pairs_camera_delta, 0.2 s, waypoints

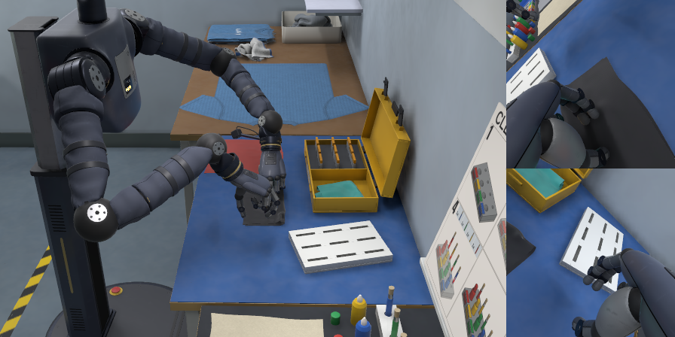R 7 110 1523, 1 88 48, 99 -7 10, 43, tips 15 18 124, 24 76 125, 6 76 126, -10 40 66, -22 39 60. L 40 85 1779, 2 89 45, 0 -45 89, 38, tips 15 -19 125, 24 -72 125, 6 -72 125, -10 -40 66, -21 -39 59. Base. Camera 946, -1 -88 -48

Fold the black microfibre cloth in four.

R: position x=+1 y=+1 z=+0 rotation rx=+0.0 ry=+0.0 rz=+0.1 thumb thumb_x=+0 thumb_y=+0 thumb_z=+0 index index_x=+0 index_y=+0 index_z=+0 middle middle_x=+0 middle_y=+0 middle_z=+0 ring ring_x=+0 ring_y=+0 ring_z=+0 little little_x=+0 little_y=+0 little_z=+0 | L: position x=+0 y=+3 z=+3 rotation rx=-0.3 ry=+0.0 rz=+0.1 grip=-9 thumb thumb_x=+0 thumb_y=-4 thumb_z=-1 index index_x=+0 index_y=+4 index_z=+0 middle middle_x=+0 middle_y=+5 middle_z=+0 ring ring_x=+0 ring_y=+0 ring_z=+0 little little_x=+0 little_y=+0 little_z=+0 | base forward=+0 left=+0 turn_left=+0.0
